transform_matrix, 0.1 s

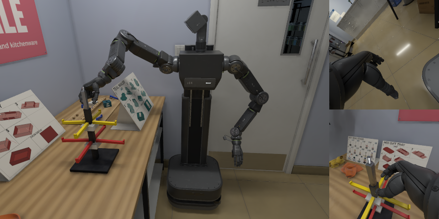R 600 -505 1090, 63 3 -77, 5 -100 0, 33, tips 13 16 105, 19 62 106, 5 62 106, -8 34 56, -18 33 50. L 171 268 491, 0 0 -100, -100 0 0, 81, tips 13 10 103, 18 -89 104, 3 -90 105, -11 -90 102, -24 -88 86. Base. Camera 1354 -103 1386, -91 -9 -39, -9 100 -2
right matrix: 0.774 0.045 0.631 0.600 0.034 -0.999 0.031 -0.505 0.632 -0.003 -0.775 1.090; gripper: 0.033; thumb: 0.013 0.016 0.105; index: 0.019 0.062 0.106; middle: 0.005 0.062 0.106; ring: -0.008 0.034 0.056; little: -0.018 0.033 0.050
left matrix: 0.000 -1.000 -0.002 0.171 -1.000 0.000 -0.001 0.268 0.001 0.002 -1.000 0.491; gripper: 0.081; thumb: 0.013 0.010 0.103; index: 0.018 -0.089 0.104; middle: 0.003 -0.090 0.105; ring: -0.011 -0.090 0.102; little: -0.024 -0.088 0.086
base: 0.000 0.000 0.000

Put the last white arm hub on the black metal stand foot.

right matrix: 0.775 0.028 0.631 0.591 0.020 -1.000 0.020 -0.509 0.631 -0.003 -0.776 1.090; gripper: 0.036; thumb: 0.013 0.014 0.105; index: 0.020 0.064 0.106; middle: 0.005 0.064 0.106
left matrix: 0.000 -1.000 -0.001 0.171 -1.000 0.000 -0.001 0.268 0.001 0.001 -1.000 0.491
